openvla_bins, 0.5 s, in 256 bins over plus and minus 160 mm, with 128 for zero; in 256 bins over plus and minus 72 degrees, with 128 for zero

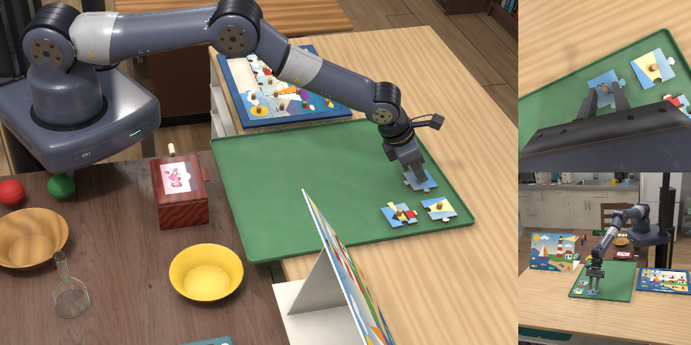R 360 -3 1490, 48 62 62, 10 66 -74, 30. Base. Camera 1011, 3 -75 -66

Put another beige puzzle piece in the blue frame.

131 132 132 128 128 128 69 128 128 128
